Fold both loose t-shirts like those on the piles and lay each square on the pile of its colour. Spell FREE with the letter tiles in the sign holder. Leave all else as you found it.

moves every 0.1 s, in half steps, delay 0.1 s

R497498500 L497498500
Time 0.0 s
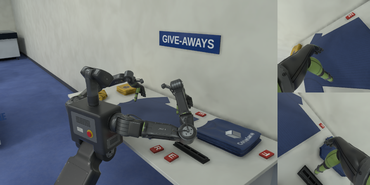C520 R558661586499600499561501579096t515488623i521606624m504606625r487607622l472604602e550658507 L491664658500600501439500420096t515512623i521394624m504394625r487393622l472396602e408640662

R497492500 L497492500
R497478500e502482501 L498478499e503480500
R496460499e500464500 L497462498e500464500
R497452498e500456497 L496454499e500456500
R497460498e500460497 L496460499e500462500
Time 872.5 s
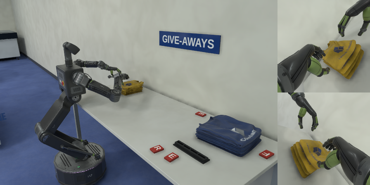C520 R451680811516584552525446580060t515512624i521587626m504588625r488587621l472590609e440671692 L431676851542591501409542499047t515484624i521422625m504422625r488422622l472420609e319643881

R496528519508528496500t500506500i500498500r500496500l500496500 L509542447502482474500i500499500m500499500
R497530518509528494500t500495500i500499500m500497500 L509544457502482474500t500501500i500499500e518582479
R501536513508526496500t500499500i500496500m500495500r500495500l500496500 L507546470501484476500
R506544509505516496500t500505500m500498500 L507548488502490484500
R510548507501506498500t500501500m500498500 L508550499
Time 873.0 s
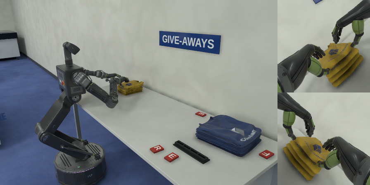C520 R451688815531579552541439568052t515514624i521581625m504581625r488581621l472583609e431688700 L434688840560580509422561487050t515485624i521421625m504421625r488421622l472419609e322664876

R506532505t500508499i500496500m500497500 L508530503
Rt500497500i500499500m500499500 L502510501
Rt500495500
Rt500493501
Rt500492501
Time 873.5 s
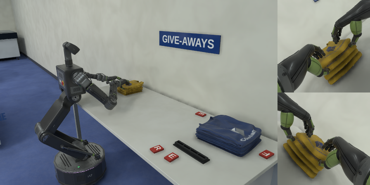C520 R452694816532579552542439567046t515518624i521579625m504580625r488580621l472582609e428692701 L436694841561579510422562487050t515486624i521421625m504421625r488421622l472419609e322670874

R500502497t500492501
Rt500492500
L500496500
Rt500493500
Rt500493500
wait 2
R500502500496500502500t500502500i500498500m500499500r500498500l500498500 L501498498499500504500t500496500i500501500m500501500r500502500l500501500
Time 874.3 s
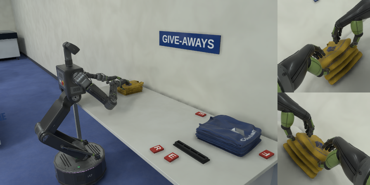C520 R452694816532579552542439567051t515514624i521579625m504580625r488580621l472582609e428692701 L436693841561579510422562487050t515486624i521421625m504421625r488421622l472419609e322670874

R500502503491500506500t500512499i500494499m500497499r500496500l500496500 L504500498497500510500t501490499i500505500m500503500r500504500l500503500
R502502504490500507500t502526495i500487498m500493498 L506502499498500513500t500495500i500503500m500502500r500503500
R504500505490500507500t502529492i500485497m500491498r500496500l500496500 L506502499498500513500t501485497i500508499m500505499r500504500l500504500
R502498504490500507500t502526492i500485497m500490499r500493500l500493500 L506502499499500512500t502476493i500513497m501508498r500506500l501506500
R501498506491500506500t498485505i500505502m500499502r500496500l500496500 L506500499499500512500t502478494i500512498m501508499r500506500l501506500
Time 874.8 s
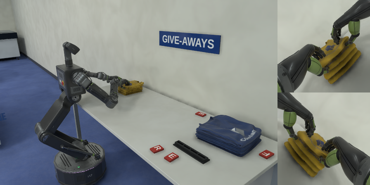C520 R453695817529584546545446571017t517537620i521566623m504573623r488576621l472578609e430689704 L437694841554584509417554486037t515477624i521426625m504424625r488424622l472422609e326667875

R501498506490500507500t498486506i500505502r500493500l500493500 L504500498498500513500t501485496i500510498m500507499r500506500l500506500
R500498503491500506500t499492503i500502501m500502501r500494500 L503502500499500512500t498516505i500496502m500501501r500502500l500502500
R500498500493500502500t501500500m500499500r500496500l500497500 L500502500500500507500t498510505i500497502r500505500l500505500
Rt500496501i500499501m500495500r499500500 Lt500500501i500502500m500501500l500505500
R497500498t500504500i500499500m500498500r500499500l500498500 L497500498t501490497i500506498m500503499r500504500
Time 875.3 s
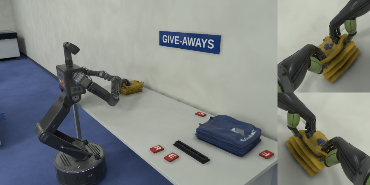C520 R453695818524589538547455575022t515531623i521566625m504571625r488566621l472569609e433686708 L438695842545589508412546485019t516467623i521433625m504432625r488432622l473430609e329663875

R498502496503500500500t501515496i500494498m500496499r500498500 L497500498500500497500t501488496i500508498m500504499r500503500l500503500
Rt503528490i500486496m500493498r500497500l500497500 L497500498t501487495i500508498m500505499
R498500496t504530485i499484494m500491496r500497500 L496500499t502484494i499510498m500505499
R497500498501500498500t504526486i499483494m500491497r500497500l500497500 L496500499501500498500t503476487i499516494m500508497r500502500l500501500
R497500498t504527484i499481493m500491497r500497500 Lt503473485i499519493m500510497r500503500l500502500
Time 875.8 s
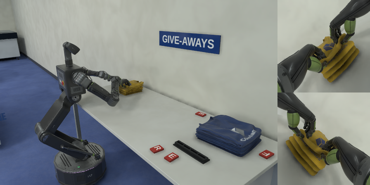C520 R453696818524589539547454575004t516544620i521562624m504564624r488564622l472566609e433687707 L437696841546589508413546485005t517456620i521438624m504436624r488437622l472435609e329664875

R496500495501500498500t505529482i500479492m501491497r500497500l500498500 L496502499501500498500t504473484i499521492m500510497l500503500e499498502
R498500493503500500500t505529482i500478492m501490497r500496500l500497500 L494502498t504473483i499522491m500511496r500503499
R496502495503500500500t505530481i499477491m501489496 L493500500500500497500t504472482i499524490m501512495r500504499l500502500
R496502495501500498500t504531481r500496499l501497500 L493502500i500525490l500502500
R496502495501500498500t504532480i498476490m500489496 L493502500500500497500m501512495
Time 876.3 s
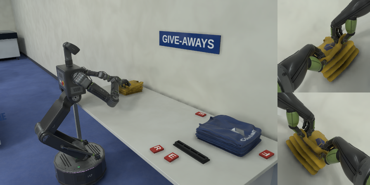C520 R453696817525588541547452574002t517545621i522562625m504562624r487561622l472562609e432688705 L436696841548587508414548485000t516452619i518437625m504437624r487439622l472439609e328664875

R496500495501500498500e500498490 L494502498t505472482
R498500496501500498500i501475490m500488496r500497500l500499500e502496494 L495502496501500498500i498525489m500513495r500503500l500501500
Rm501488495l500499500 Li497526489
Rt506531480i504474490 Lt502472482l500501500
Rr500497499l500499500 L498500499r500503499
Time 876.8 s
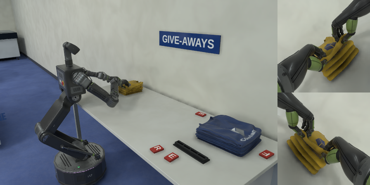C520 R452696816526587542546450574000t515547620i515562625m504561625r487559622l473559609e432688704 L436696841550586508415550486000t519452619i524437625m504437625r487441623l472441609e326665875

Rt506532479 Lt503471482i498527489m501514495l500501500
Rm500488495
R500500497 Lt503471481m501514494r501503499l500501500
R498498496503500500500i504474489 L496498499500498497500t503470480i497528488m501515494r501504499l500502500
R496496495504500498500r501497499 L494496498501498496500
R495494494505502496500l500499500 L494496498502500494500
R494494495506502495500t503533479m501487495 L492496497500500493500
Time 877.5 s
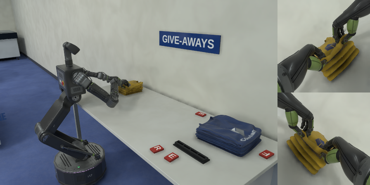C520 R452696816527586544545449573000t518546621i523562626m503561625r487558622l473558609e431688703 L435696841551585509416552485000t517452620i520437626m504438626r488443622l472443609e326666875

R492496497508500496500 L490496497502500491500t504469480m500514493
R491496496508500496500m501487494r500497500 L490498497503500490500i501529487
R492498494506500495500t503533478i495473488l500499500 L491500496501500488500r500502500
R492500494506500495500 L491500496501500488500m501515493r500503500l500501500
R495500496505500496500t503533478
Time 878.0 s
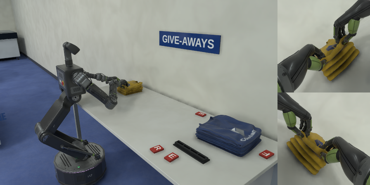C520 R450695815531582549543442569000t518547621i523562626m503561625r487556622l472557609e429691701 L434695840558581510421559486000t517451620i519437626m503439626r488444622l472444609e322669874

Lm502515493
hold
L498498499
hold
Rt505533479i501472488 Lr500502499
Rt503524487i501477492m502490496r500499499l500501500 Lt502478488i501524491m501512495r500501499l500499500
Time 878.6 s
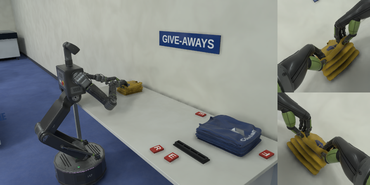C520 R450696815532580551542440568000t516547621i519563626m503560625r487556622l472556609e427692700 L433695840561579510422562487000t517451620i519437626m504439626r487445623l472445609e320671874

R500498500t500503498i501489496m501496498r500503499l500505500 L500496500500498497500t499499499i501512496m500505497r500496499l500495500
R500496500t498488503i501497499m501500500r500505499l500507500 Lt497514504i500503499m500501499r500494499l500493500
R499496502t498484503i501501499m500503500r500507500l500507500 L501496498t496518504i498500499m500498499r500492499l500493500
R500496503503500500500t498484502i501503500m500504500r500506500l500505500 L503496500501500498500t497517503i499497500m500496500l501494500
R502496501t499488501i500505500m500505500r500505500l500505500 L503496500t498512501i500495500m500496500r500496500l501494500
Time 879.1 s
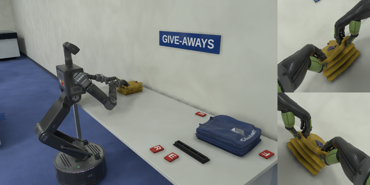C520 R450695816532580551542440568013t515534624i521562625m504562625r487562622l472564609e428692701 L434695840562578511423562486014t515467624i521439625m504438625r487437621l472437609e321671874

R500494500t500495500i500504500m500504500r500504500l500504500 L501496498500500497500t500505500i500496500m500496500r500496500l500495500
R500494500501500498500t500495500i500505500m500505500r500505500l500506500 L501494498t501502499i500495500m500496500r500496500l500495500
R499494502t500497500 L501494498501500498500t501501499i500496500m500496500r500496500l500496500
R498494499t500496500i500505500m500505500r500505500l500505500 L500492497t500504500i500495500m500495500r500495500l500495500
R495490494497498500500m500503500 L494490495499502502500l500496500
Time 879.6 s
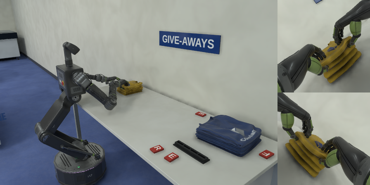C520 R451694816532579552542439567030t515524624i521569625m504569625r487569622l472572609e427693701 L434694841563577511424564487029t515475624i521431625m504431625r487431621l473429609e321672873

R489486487495498504500t500496500i500505500m500504500r500505500l500504500 L485488494498502506500t500505500i500495500m500495500r500495500l500495500
R484484481492498504500m500503500l500503500 L476486492498502509500
R481480476491498506500t500496500i500504500m500504500r500504500l500504500 L469482492500504510500t500504500i500496500m500496500r500496500l500496500
R483476470488496506500 L466476495499504514500
R486468465487496508500t500496500i500503500m500504500r500503500l500504500 L466470500500504517500t500504500i500496500m500496500r500496500l500496500e487446521
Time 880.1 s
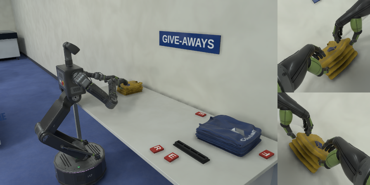C520 R447691812528583547543445571042t515519624i521575625m504575625r487576622l472578609e430689699 L429691839558581509420558488042t515481624i521425625m504425625r487424621l472422609e319668875

R489462457486496509500 L459462505499504519500
R493456452484494508500t500496500i500504500m500504500r500504500l500504500 L454456508497506520500t500504500i500496500m500496500r500496500l500496500
R493454448484494508500 L452454512497506520500
R496452445484496508500t500496500i500504500m500503500r500504500l500503500 L452452514499504519500t500504500i500497500m500497500r500497500l500497500
R499454447483496510500m500502500 L455454514499504519500
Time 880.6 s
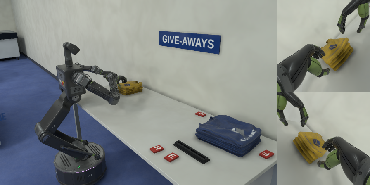C520 R445681799520591536543459580052t515514624i521580625m504580625r487581622l472583610e437677693 L417681841543590505410543490052t514486624i521420625m504420625r487419621l472417609e312653880

R500458453483494510500t500496500i500504500m500504500r500504500l501503500 L461458513497506520500t501504500i500496500m500496500r500496500l500497500
R498464462486494509500m500503500 L469466512497506520500i500497500m500497500
R499472472487496508500 L476474509499504519500
R499484484491498506500 L485484504499502512500t500501500
hold
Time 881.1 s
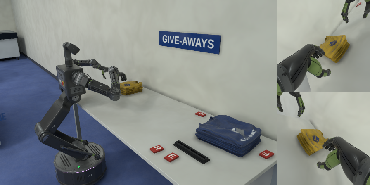C520 R445672788512596524542473586060t514510624i521584625m504584625r487585622l473586610e440666688 L408672844527596502404527493060t515490624i521416625m504416625r487415621l472413609e306642881

hold
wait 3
Rt501497500i500503500m500501500r500499500
Rt500491501i501510501m501507501r501484495l500494500
Rt500484500i501513501m502514501r502462478l504469494
Rt500483499i502516499m502518500r502461459l506454473
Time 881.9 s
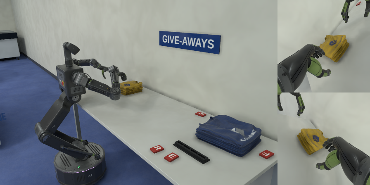C520 R445672788511597523543474587073t515503625i522592626m504589626r488573618l473581610e441665688 L407672844526596502404526493060t515491624i521416625m504416625r487415621l472413609e306641881

Rt501488498i502511498m502514499r501476458l504465457
Rm501508499r500494473l502486462
Rr501499487l500501481
Rl501500494
Rr501499497l501500498
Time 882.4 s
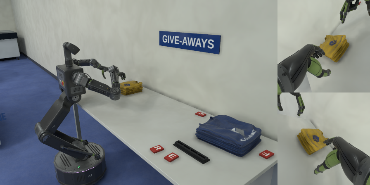C520 R445672788511597523543474587096t515488623i524606624m506606625r490540569l478539563e441665688 L407672844526596502404526493060t515491624i521416625m504416625r487415621l472413609e306641881

Rr500500498l500500498 Lt500502500i500497500m500499500r500501500
Rl500500498 Lt500509501i501490501m501493501r501515496l501505501
Lt500516500i502486501m502486501r501535481l504529495
Rl500500499 Lt500517498i502483498m502482500r502541457l507547473
Lt500512498m502486499r503525453l505536456
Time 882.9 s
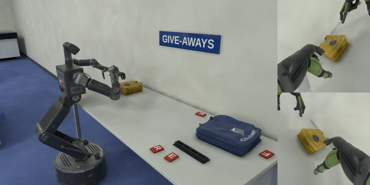C520 R445672788511597523543474587096t515488623i524606624m506606625r490540567l479538560e441665688 L407672844526596502404526493085t515504625i523402626m505405626r488444608l475436608e306641881

Lm501492499l502515462
Ll500501479
Lr500500497l500499492
Lr500500498
Ll501500498 B500497501
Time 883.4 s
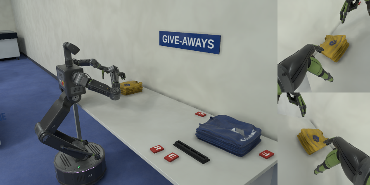C520 R445672788511597523543474587096t515488623i524606624m506606625r490540566l478539560e441665688 L407672844526596502404526493096t515512623i523394624m506394625r490460567l478461561e306641881

B499491502
Ll500500499 B498485503
L503496492502500501500 B498479504
B497472505
B497466506
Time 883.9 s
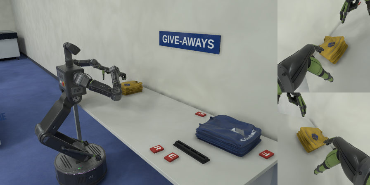C520 R448672783511597523542474587096t515488623i524606624m506606625r490540566l478539560e444665684 L410672839526597502404526492096t515512623i523394624m506394625r490460566l479461559e308641876

B496461507
B496456508
B495451509
B495447510
B494443511
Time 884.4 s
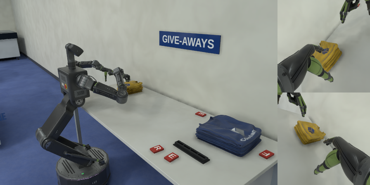C520 R458672766510597524539474588096t515488623i524606624m506606625r490540566l478539560e456665667 L418672821526597503404526489096t515512623i523394624m506394625r490460566l478461559e315641856

B494439511
B494436512
L500498497 B494434512
B494432513
B494430513
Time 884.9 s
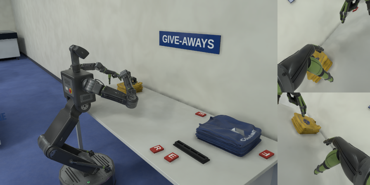C520 R474672741509597524535474590096t515488623i524606624m506606625r490540566l478539560e476665644 L432672794526597504405526485096t515512623i523394624m506394625r490460566l478461559e327641826

B493429513
B493429513
B494429513
B494430513
B494432513
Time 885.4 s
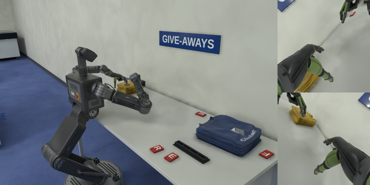C520 R493672715508597525531474592096t515488623i524606624m506606625r490540566l478539560e500665618 L448672765525597505405526481096t515512623i523394624m506394625r490460566l478461559e341641792

B494435512
B494437512
B494439511
B494443511
B495447510
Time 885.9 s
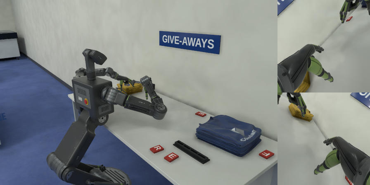C520 R511672692507597525527474593096t515488623i524606624m506606625r490540566l478539560e523665595 L464672740525597507406526476096t515512623i523394624m506394625r490460566l478461559e357641762

B495452509
B496456508
B496462507
B497467506
B497473505
